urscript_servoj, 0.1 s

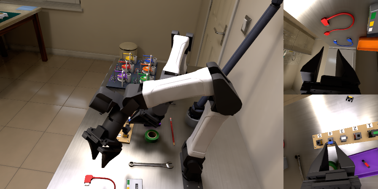R joints 74 30 92 45 121 -105, 305 95 885, 55 5 -83, -6 -99 -9, 24. L joints 1 -9 119 38 122 45, 386 361 940, 45 53 -72, -79 61 -5, 41. Camera 261 778 1511, 1 -81 -58, -100 -5 6
servoj([1.2864, 0.5236, 1.6045, 0.7809, 2.1122, -1.8315]) # right
rq_move(173) # right
servoj([0.0109, -0.1568, 2.0849, 0.6661, 2.1337, 0.7866]) # left
rq_move(115) # left

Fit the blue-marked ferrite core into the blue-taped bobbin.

servoj([1.2864, 0.5373, 1.6066, 0.7672, 2.1179, -1.8477]) # right
rq_move(184) # right
